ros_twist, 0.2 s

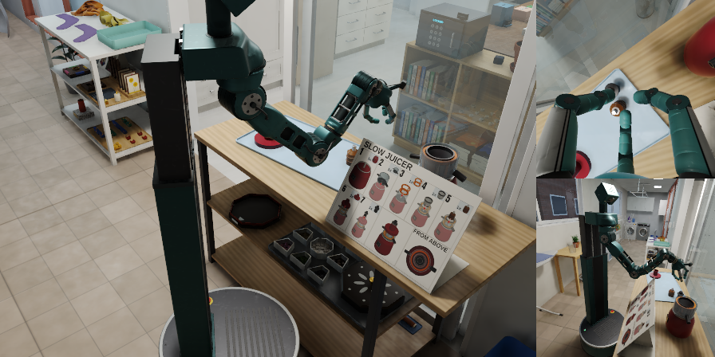R 594 284 233, 36 20 -91, -47 -80 -37, 29, tips 0 -26 151, 19 11 149, -18 11 149. Base. Camera -2 -1242 1060, 10 82 -56, 99 -12 0

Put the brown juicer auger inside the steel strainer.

twist: {linear: {x: -0.105, y: 0.118, z: -0.120}, angular: {x: -0.34, y: 0.57, z: 0.27}}
gripper: {position: 0.049}
thumb: {thumb_x: 0.000, thumb_y: 0.000, thumb_z: 0.000}
index: {index_x: 0.000, index_y: 0.000, index_z: 0.000}
middle: {middle_x: 0.000, middle_y: 0.000, middle_z: 0.000}
cmd_vel: {linear: {x: 0.000, y: 0.000}, angular: {z: 0.00}}
